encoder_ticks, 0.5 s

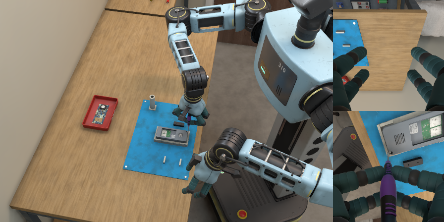R joints 80 27 -84 112 -97 96 -50, 379 -39 77, -1 -2 -100, 70 -71 1, 3, tips 18 -10 107, 19 9 108, -19 5 109, -19 -5 109. L joints 124 67 -116 118 97 -70 -70, 479 233 178, 31 -17 -94, 49 87 0, 58, tips 19 37 131, 19 -36 131, -19 -37 131, -19 36 131. Torso joints 653. Base. Camera 707 680 1135, -19 -59 -79, -95 31 0
2956,2353,1095,3327,942,3142,1485,3,18,-10,107,19,9,108,-19,5,109,-19,-5,109,3460,2808,732,3393,3150,1251,1256,58,19,37,131,19,-36,131,-19,-37,131,-19,36,131,653,0,0,2048

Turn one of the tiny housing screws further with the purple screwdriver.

2956,2358,1095,3327,941,3141,1479,0,17,0,99,27,-6,94,-19,-13,92,-19,13,92,3460,2808,732,3393,3150,1251,1256,58,19,37,132,19,-37,131,-19,-37,131,-19,37,131,653,0,0,2048
